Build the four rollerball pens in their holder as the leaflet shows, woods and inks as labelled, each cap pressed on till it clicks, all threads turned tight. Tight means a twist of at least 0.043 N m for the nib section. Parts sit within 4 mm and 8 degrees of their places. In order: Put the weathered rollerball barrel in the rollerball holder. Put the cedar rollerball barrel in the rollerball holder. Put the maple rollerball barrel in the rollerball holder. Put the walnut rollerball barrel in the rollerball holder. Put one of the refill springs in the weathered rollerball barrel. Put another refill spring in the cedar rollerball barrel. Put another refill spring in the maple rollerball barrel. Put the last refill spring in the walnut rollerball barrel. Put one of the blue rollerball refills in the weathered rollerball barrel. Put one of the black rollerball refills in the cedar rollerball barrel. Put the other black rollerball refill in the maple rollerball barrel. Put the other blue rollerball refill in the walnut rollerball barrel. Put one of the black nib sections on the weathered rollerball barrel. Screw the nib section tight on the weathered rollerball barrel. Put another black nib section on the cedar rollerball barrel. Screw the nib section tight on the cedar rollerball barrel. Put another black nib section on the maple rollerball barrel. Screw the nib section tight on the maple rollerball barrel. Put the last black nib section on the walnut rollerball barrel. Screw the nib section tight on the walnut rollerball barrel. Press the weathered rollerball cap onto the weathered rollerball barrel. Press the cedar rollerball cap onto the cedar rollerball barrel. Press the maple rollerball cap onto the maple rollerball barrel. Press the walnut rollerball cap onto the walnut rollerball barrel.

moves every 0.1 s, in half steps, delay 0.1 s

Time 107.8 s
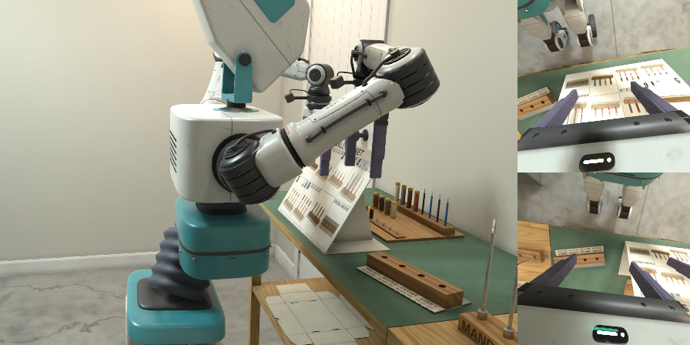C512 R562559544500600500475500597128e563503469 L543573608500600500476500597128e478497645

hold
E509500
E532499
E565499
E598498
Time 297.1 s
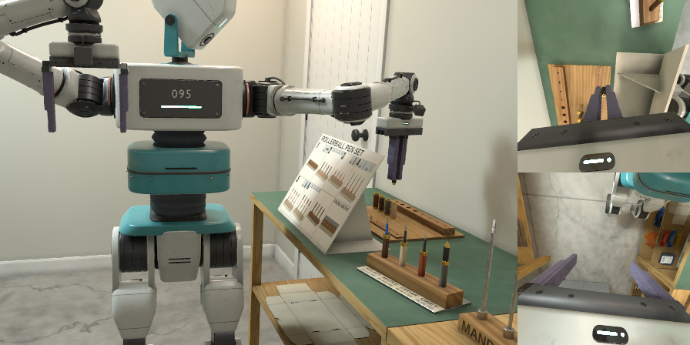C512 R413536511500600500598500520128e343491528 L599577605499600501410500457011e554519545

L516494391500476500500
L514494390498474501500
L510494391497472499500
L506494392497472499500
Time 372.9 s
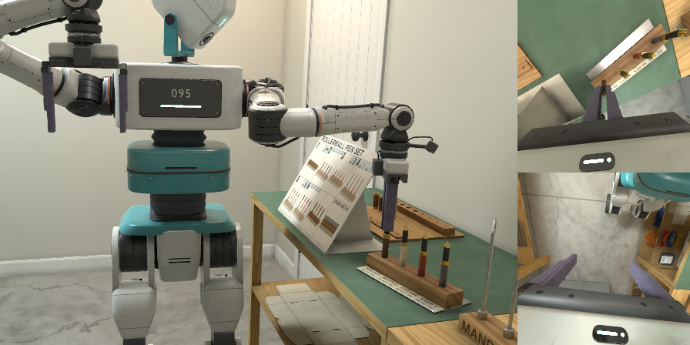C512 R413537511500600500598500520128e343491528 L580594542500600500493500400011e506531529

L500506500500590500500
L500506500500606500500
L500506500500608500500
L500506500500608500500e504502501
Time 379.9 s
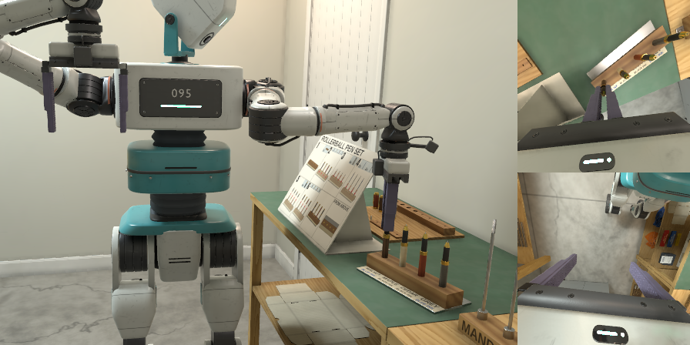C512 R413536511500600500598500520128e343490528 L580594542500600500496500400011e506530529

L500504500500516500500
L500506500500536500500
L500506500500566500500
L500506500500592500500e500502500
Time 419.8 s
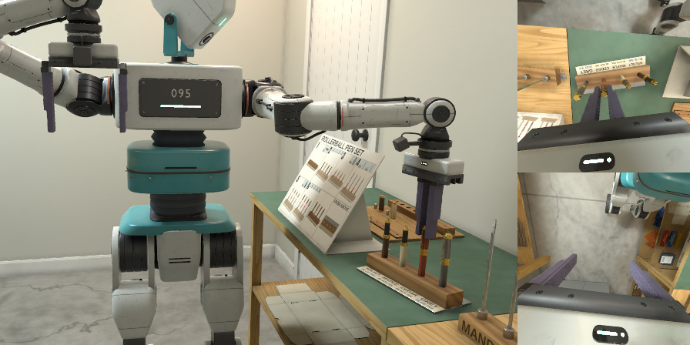C512 R413536511500600500598500520128e343491528 L594589516501600500454500589016e520527530

L500506500
L500502500501498502515
hold
L501502502500500500500
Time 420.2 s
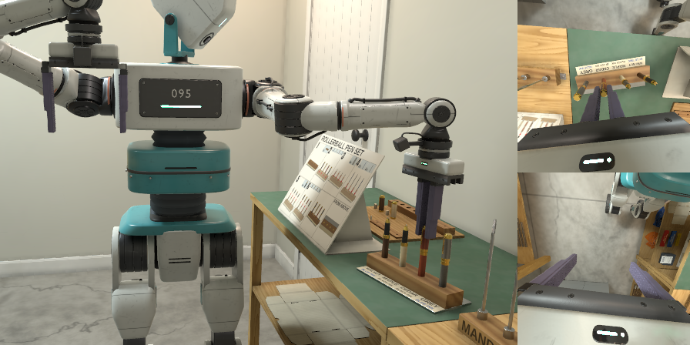C512 R413537511500600500598500520128e343491528 L594589516500600500454500589016e520527530

L501500502
hold
hold
hold
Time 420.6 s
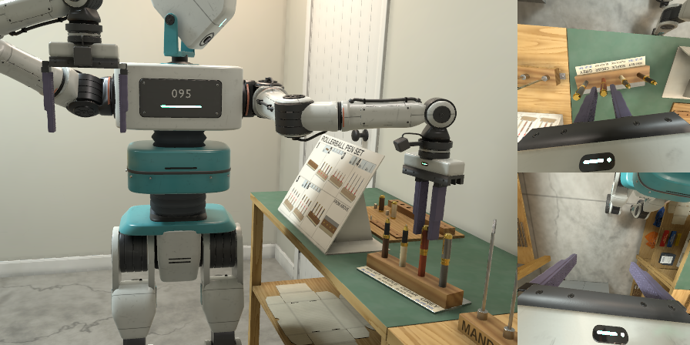C512 R413536511500600500598500520128e343491528 L594589516500600500453500589031e520527530

L500488500
L500474500
L500462500
L502454506
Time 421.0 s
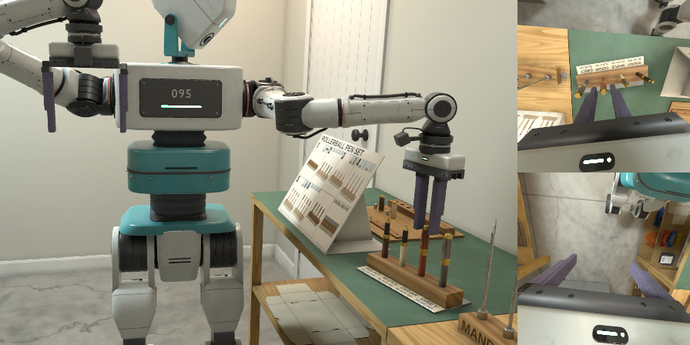C512 R413536511500600500598500520128e343491528 L594585516500600500454500589031e520525530

L506450538
L511456572
L513476595500504500500e507486502
L515498607500508500500
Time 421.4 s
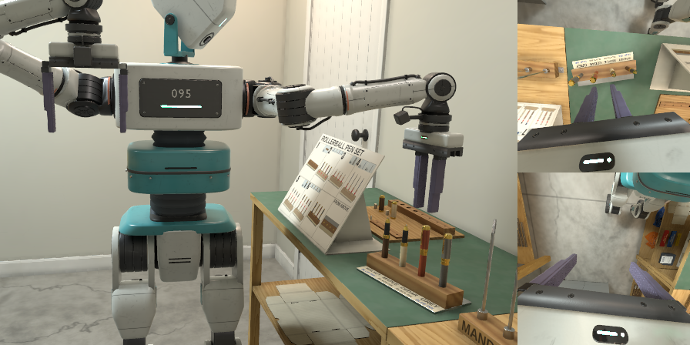C512 R413536511500600500598500520128e343491528 L595576524500600500453500589031e521521530

L515510609501508502500
L517514608503506501500
L517516608502504499500
L515516609502504499500
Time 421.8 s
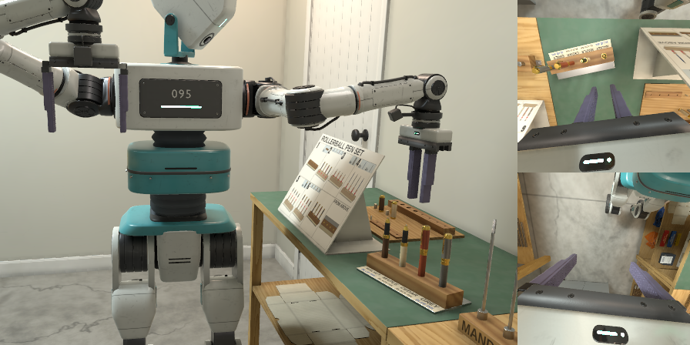C512 R413536511500600500598500520128e343491528 L599577547500600499458501591031e526521531

L515516609503506501500e550504517
L517514608503506501500e556500521
L517514608500504500500
L515516609500504500500
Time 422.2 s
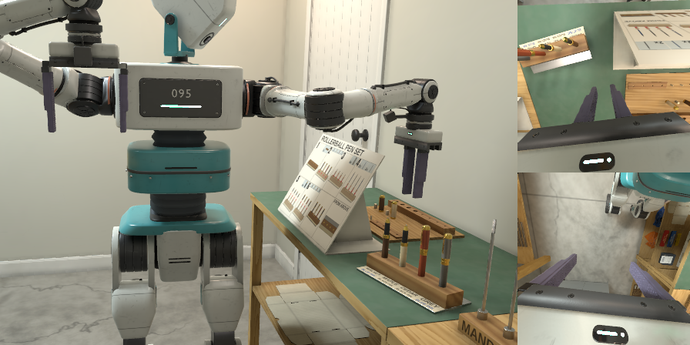C512 R413536511500600500598500520128e343491528 L603580574500600500463500593031e537522535

L515516609502506499500
L515514609
L515514609502504499500
L517516608502506499500
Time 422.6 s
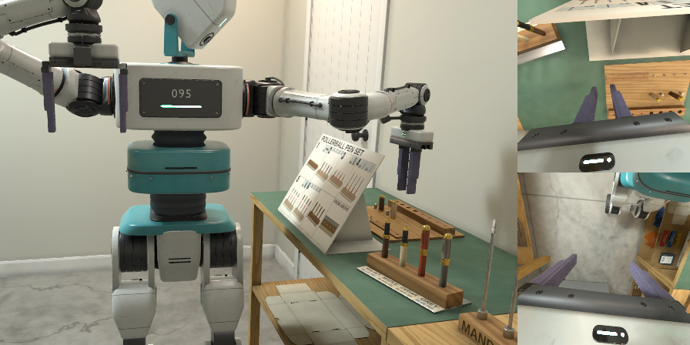C512 R413537511500600500598500520128e343491528 L606584599500600499466500594031e552524544

L517516608502506499500
L517514608500504500500
L516516606500506500500
L515520607502506499500
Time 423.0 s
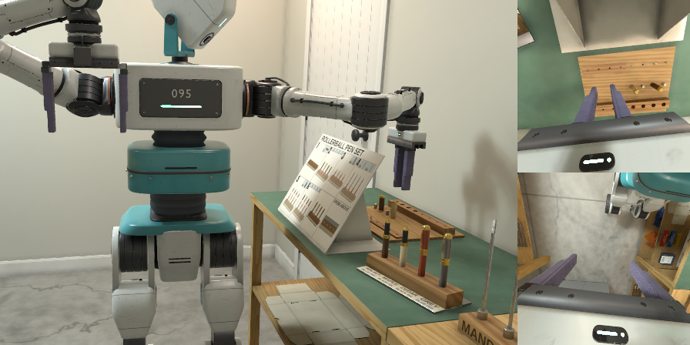C512 R413536511500600500598500520128e343491528 L610587623499600499470501595031e567524558

L514526605502504499500
L513534597501504497500
L511542570
L507546540
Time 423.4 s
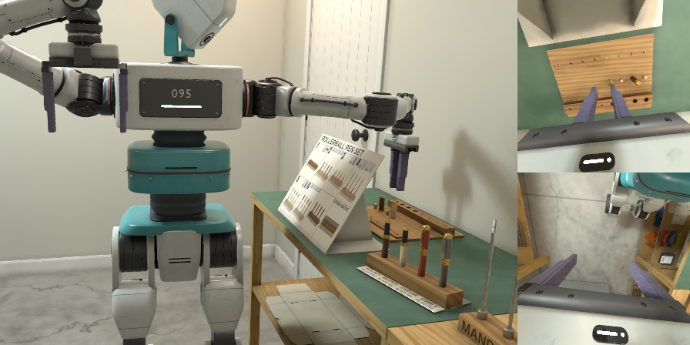C512 R413536511500600500598500520128e343491528 L612593643500600499473500596031e578526576

L503536516502500499500
L501520504
L502510499
L499506498
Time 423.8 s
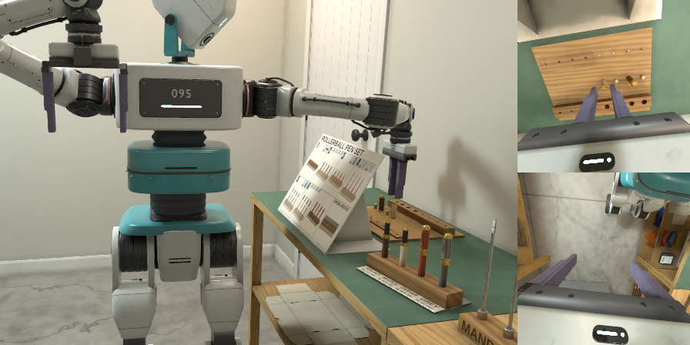C512 R413536511500600500598500520128e343491528 L613601648500600500473500596031e580527581

L499502498
hold
hold
L500520500
L500538500
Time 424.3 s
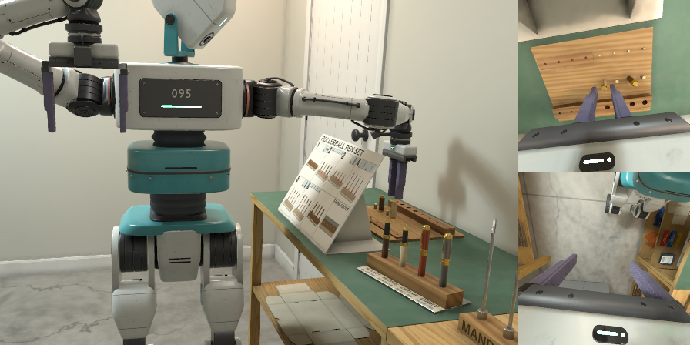C512 R413536511500600500598500520128e343491528 L613601648500600500473500596031e579527581

L500540500
L500534500
L500520500
hold
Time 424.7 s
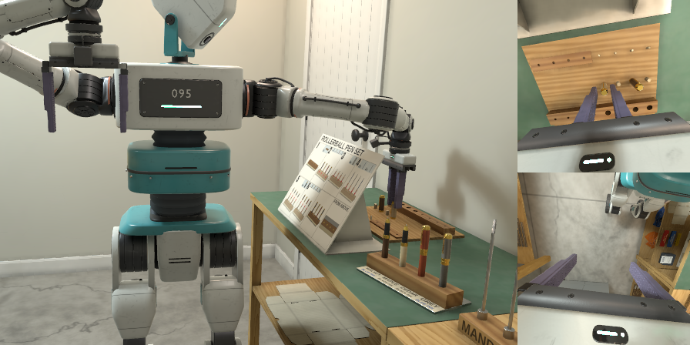C512 R413536511500600500598500520128e343491528 L613609648500600500473500596031e580529582

hold
L500498500500500500469
hold
hold
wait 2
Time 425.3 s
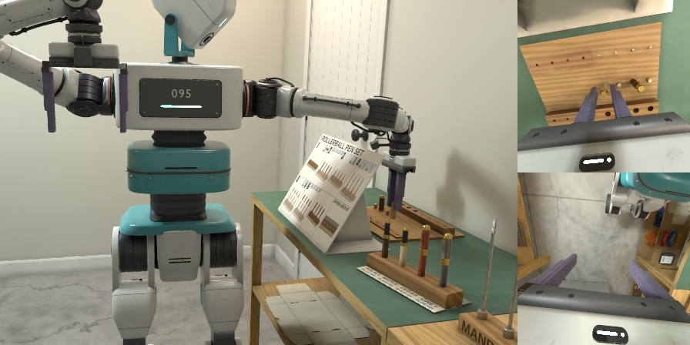C512 R413536511500600500598500520128e343491528 L613610648500600500473500596028e580529582

hold
hold
hold
L500490500
L500478500
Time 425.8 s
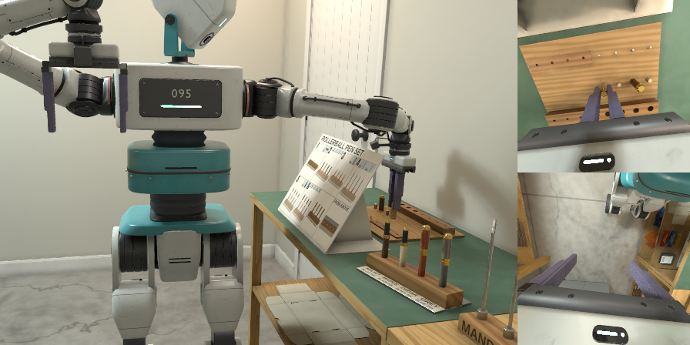C512 R413536511500600500598500520128e343491528 L613610648500600500473500596016e580529582

L499466498
L499456496
L497440478
L496426455
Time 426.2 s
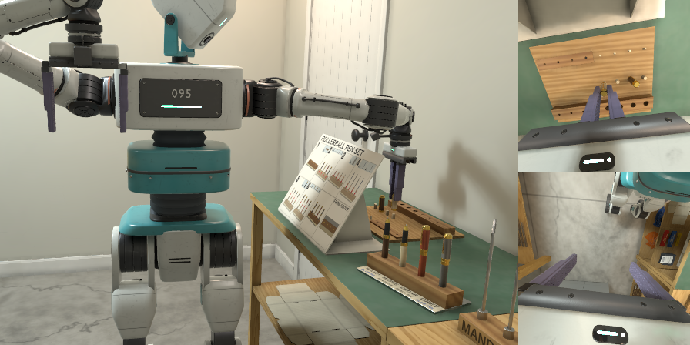C512 R413536511500600500598500520128e343491528 L613601647500600500473500596016e579528581

L490434432500498500500
L488452413498494501500
L487466403499494503500
L485476399499494503500
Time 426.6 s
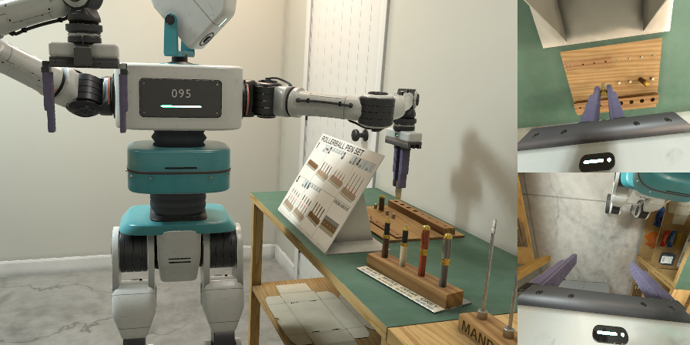C512 R413536511500600500598500520128e343491528 L611588631501600500471500596016e574525568

L487480397500494500500
L487480397498494501500
L485480399499494503500
L485482399e442488446
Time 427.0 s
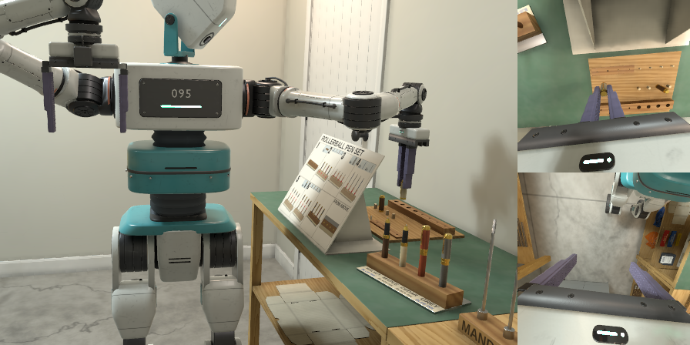C512 R413536511500600500598500520128e343491528 L608583608500600500466500594016e562524552

L485480398498496501500
L483480398500494500500
L482480401500494500500
L479482399498494501500
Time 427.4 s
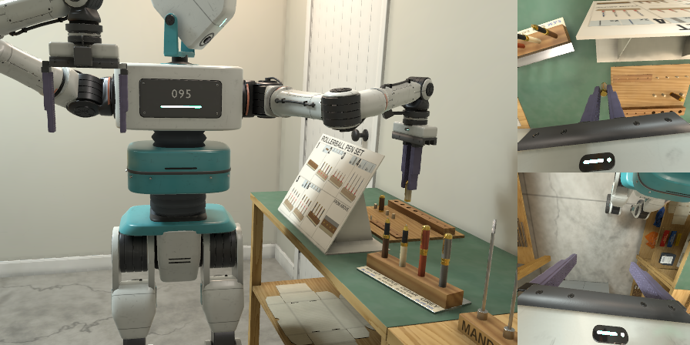C512 R413536511500600500598500520128e343491528 L605579588500600501463499593016e548523541

L477480400498494501500e437484470
L473480401e437464475
L471480402498496501500e434464478
L470480403
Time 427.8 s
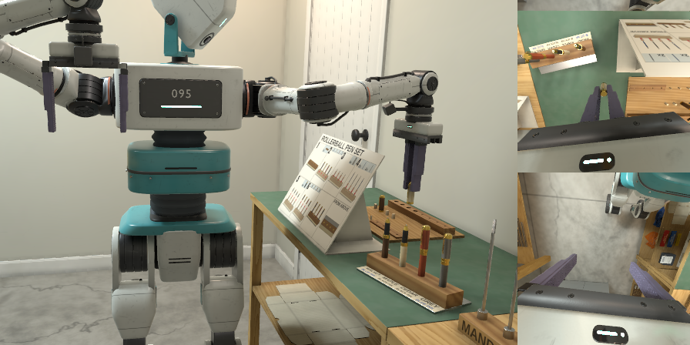C512 R413536511500600500598500520128e343491528 L600575566500600500460500592016e533519534

L470480403500496500500
L466482404500494500500
L464486405498494501500
L466490410498494501500
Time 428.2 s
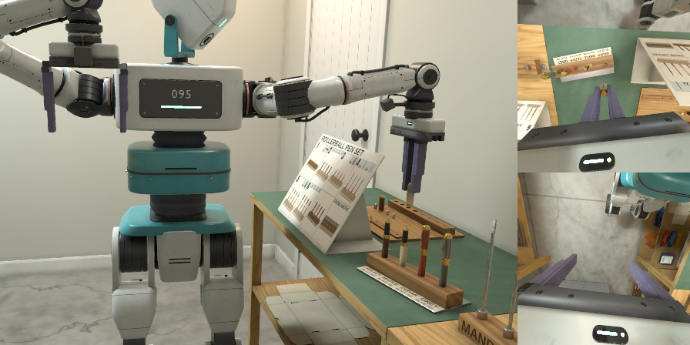C512 R413536511500600500598500520128e343491528 L592570542500600501456500590016e520517530

L475502432
L486516458
L494518481
L498514494
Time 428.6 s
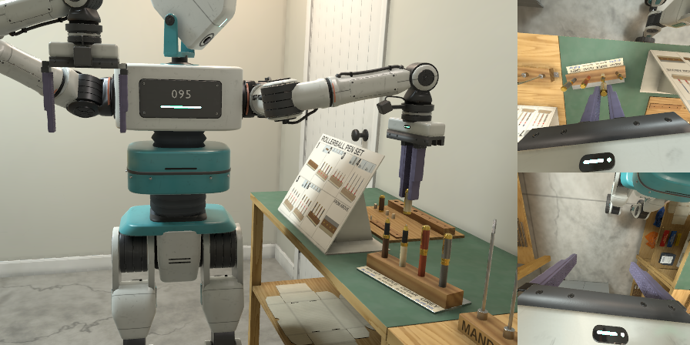C512 R413536511500600500598500520128e343491528 L587572529500600500454500589016e513518529

L500510500
hold
L500502500
hold
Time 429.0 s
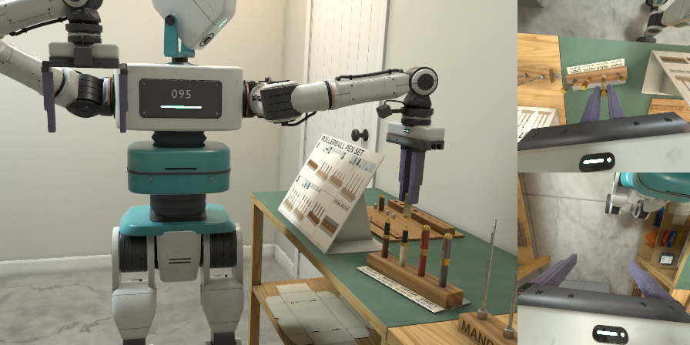C512 R413536511500600500598500520128e343491528 L587573529500600500454500589016e513519529

hold
L501514502
L503528501
L502536499e496510499
L502538499e496512499
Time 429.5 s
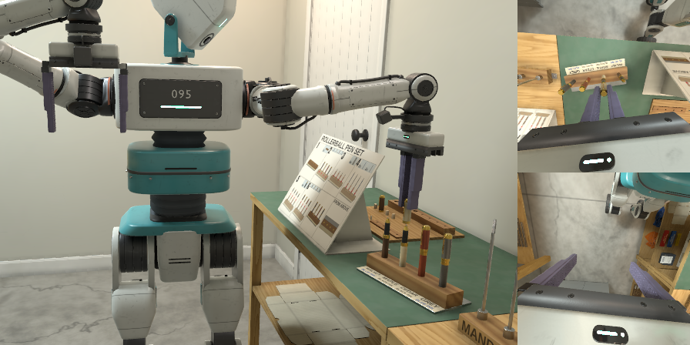C512 R413536511500600500598500520128e343491528 L587576529500600500454500589016e513521529

L500540500
L498542501
L499534498
L500524500
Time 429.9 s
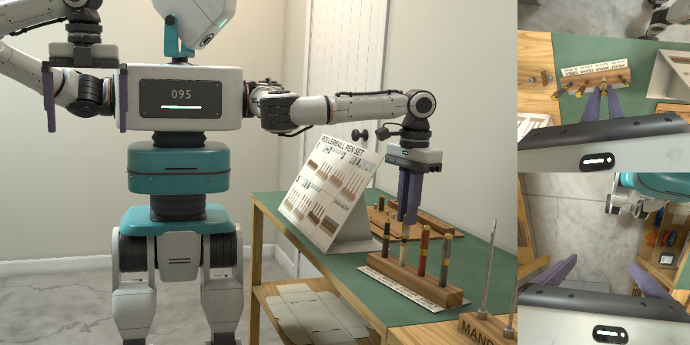C512 R413536511500600500598500520128e343491528 L587586529500600500454500589016e512524529

L500518500
L500516500
L500518500
hold
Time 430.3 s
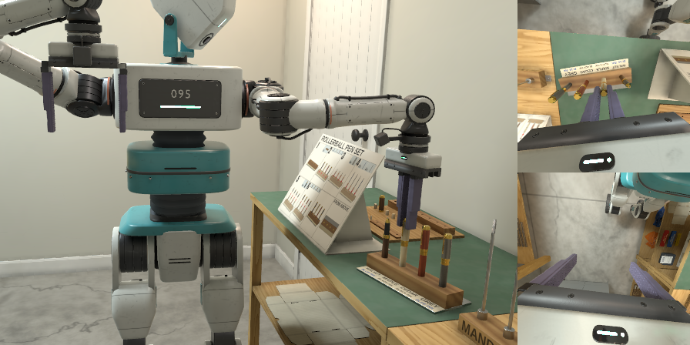C512 R413536511500600500598500520128e343491528 L587588529500600500454501589016e512526529

hold
L500508500
L500502500501500502515
hold
L498500501
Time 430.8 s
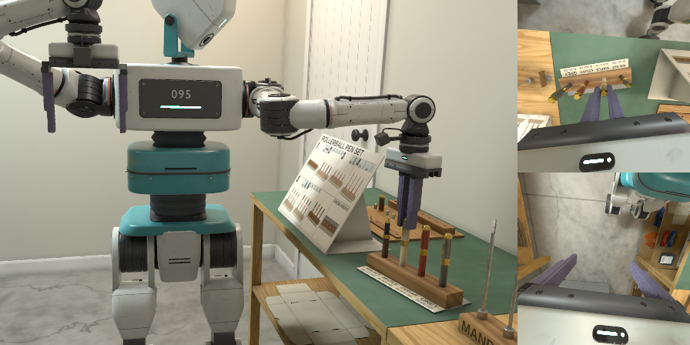C512 R413537511500600500598500520128e343491528 L587588529500600500454500589016e512526529

hold
hold
L500500500
hold
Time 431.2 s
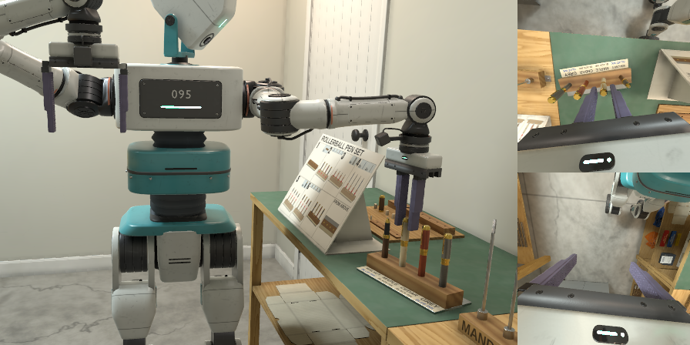C512 R413536511500600500598500520128e343491528 L587588529500600500454500589031e512526529

hold
hold
L500490500
L500476500
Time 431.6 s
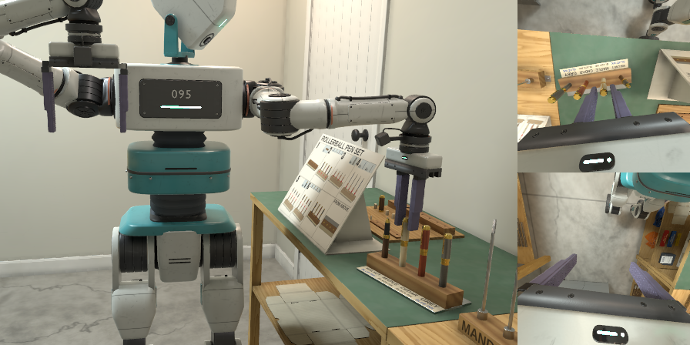C512 R413536511500600500598500520128e343491528 L587588529500600500454500589031e512526529

L500462500
L504456507
L515462539
L527472573500502500500
